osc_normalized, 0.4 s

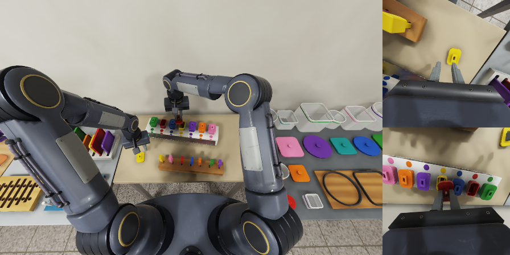R 539 59 156, 0 -1 -100, -10 99 -1, 15. L 397 243 74, 0 1 -100, -28 96 1, 26. Base. Camera 46 0 747, 58 -1 -81, -1 -100 0

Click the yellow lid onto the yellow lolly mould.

[0.060, 0.488, -0.069, -0.001, 0.001, -0.355, 1.00, -0.050, 0.130, -0.174, -0.009, 0.001, -0.177, 0.52, 0.000, 0.000, 0.000]
